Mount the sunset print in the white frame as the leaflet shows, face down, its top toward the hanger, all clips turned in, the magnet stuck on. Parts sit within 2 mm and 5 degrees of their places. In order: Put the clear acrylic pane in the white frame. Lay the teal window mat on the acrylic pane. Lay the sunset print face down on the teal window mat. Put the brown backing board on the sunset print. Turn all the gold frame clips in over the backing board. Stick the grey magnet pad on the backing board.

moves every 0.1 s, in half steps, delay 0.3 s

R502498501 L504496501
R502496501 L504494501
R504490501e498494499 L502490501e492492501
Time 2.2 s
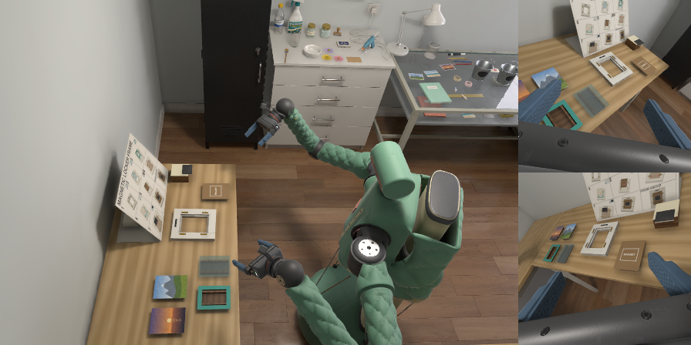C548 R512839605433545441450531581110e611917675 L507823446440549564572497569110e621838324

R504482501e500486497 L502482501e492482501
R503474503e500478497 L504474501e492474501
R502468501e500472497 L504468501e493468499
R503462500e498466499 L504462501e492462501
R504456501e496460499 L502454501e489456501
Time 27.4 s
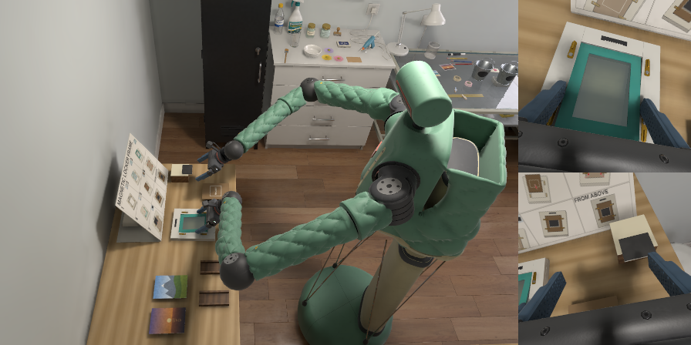C548 R449877589423564498498500600110e585810669 L454899529431573498497500600100e502804416

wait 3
L503496500
hold
hold
L503474500
L502454491
L495450462502500501500e501470467
L488464430500500503500e511470444
L481478401499500504500e522474427
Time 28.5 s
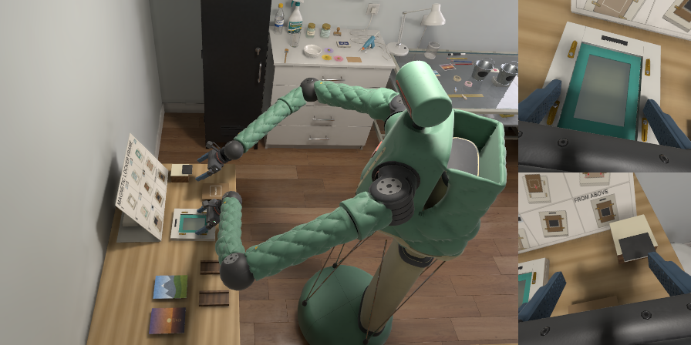C548 R449877589423564498498500600110e585810669 L454898528431573498497500600110e502803416

L482492391501500506500e530480421
L480498384501498506500e535484420
L481498385501500506500e537482424
L480496387499500504500
L481496385499500504500
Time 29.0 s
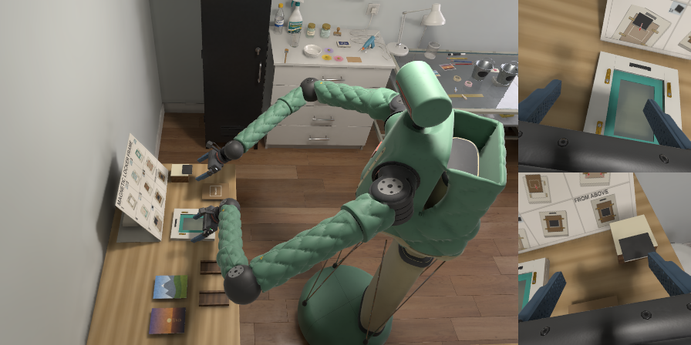C548 R449877589423564498498500600110e585810669 L451890509429571498497500600110e507795398

L481498385499498504500
L481498385501498506500
L480496387501498506500e542482444
L481498385501500506500e543480445
L480496384498500506500e542480449
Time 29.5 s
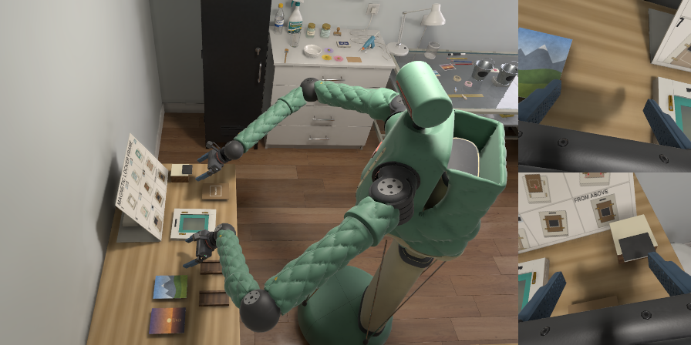C548 R449877589423564498498500600110e585810669 L446890479427568498497500600110e520789376

L481496388498500506500e541480454
L480496384501498506500
L481498385501498506500
L483498387
L480496390499500504500
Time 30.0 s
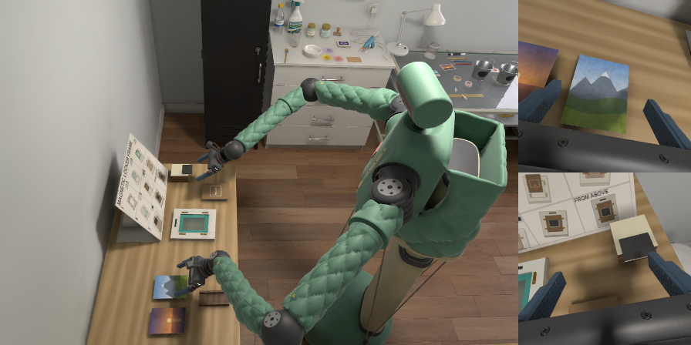C548 R449877589423564498498500600110e585810670 L440890449423564497496500600110e534783359

L485494409499500504500
L491496435499500504500
L496496468
L499496489
hold
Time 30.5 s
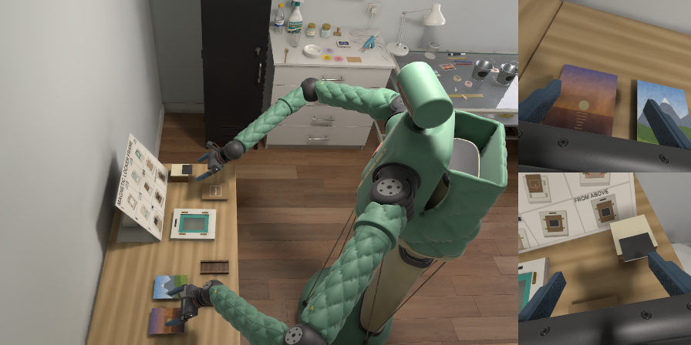C548 R449877589423564498498500600110e585810670 L436891420421561497496500600110e547778348

hold
hold
hold
L497508500
L493522499
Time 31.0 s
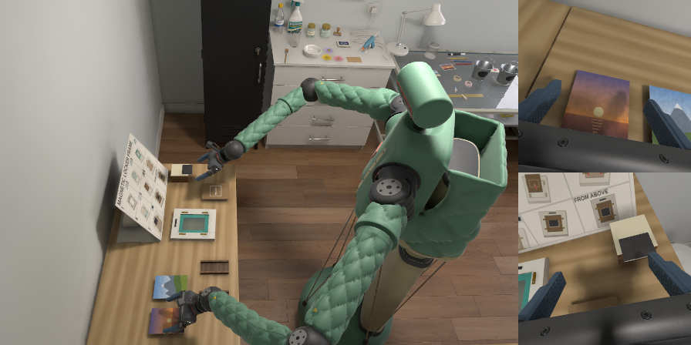C548 R449877589423564498498500600110e585810669 L435891416420560497496500600110e549778347

L489538501e464522530
L489544501
L493532502
L501518498
hold
hold
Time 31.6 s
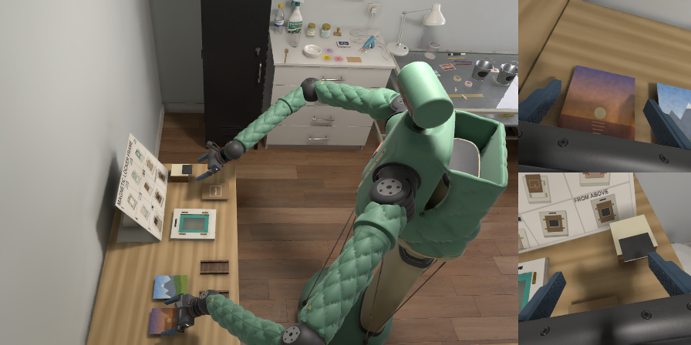C548 R449877589423564498498500600110e585810669 L432898416420560497496500600110e544781351

L502494501500500500485
L502496501
hold
hold
hold
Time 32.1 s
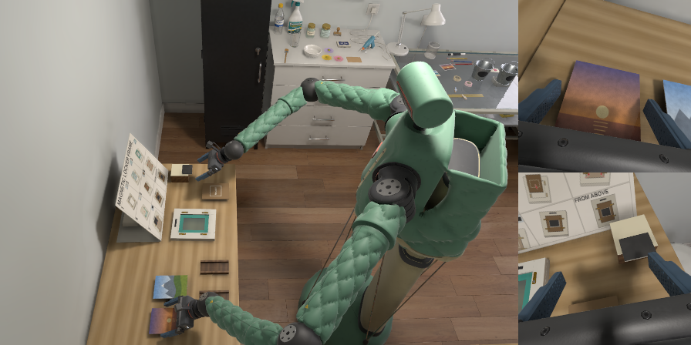C548 R449877589423564498498500600110e585810670 L432901415420560497496500600102e544782352

L502498501500500500495
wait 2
R502496491493502499500 L503478503
R505494478484504497500 L505458509504498498500
R509490464474506494500 L508448530515496497500
R512488455467506493500 L514454556524496496500
R510488451462508492500 L515464572531494494500
R508488450462508492500 L516474581535492493500
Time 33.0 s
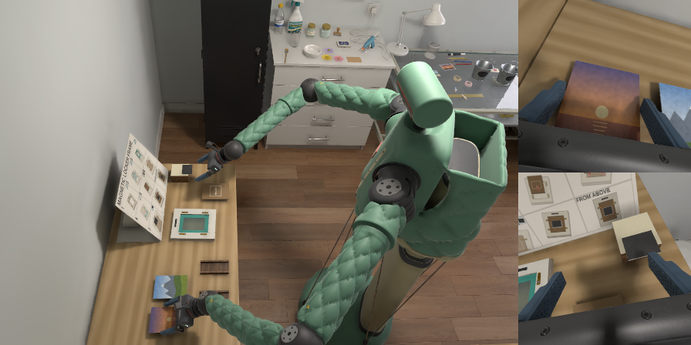C548 R449877586424565496499505600110e585811669 L432897416421561497495499600099e545780350

R508488447462508492500 L518476588538492492500
R509490448464508491500 L519478583538494492500e476506519
R509488448462508492500 L519476583538494492500e475508521
R510484451462508492500 L518476585538492492500
R511484449462508492500 L519476586538492492500
